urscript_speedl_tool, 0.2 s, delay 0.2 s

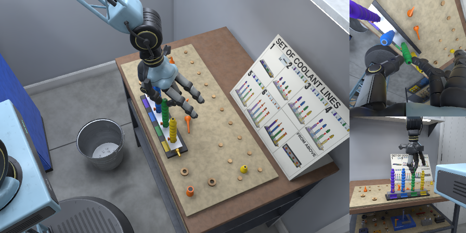R -35 757 571, 13 99 -5, 91 -14 -38, 16, tips 0 -21 176, 30 116 163, 0 18 177, -30 116 164. Base. Camera 957, 0 83 56, 100 0 0

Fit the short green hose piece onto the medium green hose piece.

speedl(in_tool([-0.002, 0.006, -0.018, 0.00, 0.00, 0.00]), a=5)
rq_move(255)
set_thumb([0.000, 0.000, 0.000])
set_index([0.000, 0.000, 0.000])
set_middle([0.000, 0.000, 0.000])
set_ring([0.000, 0.000, 0.000])
set_base([0.000, 0.000, 0.00])
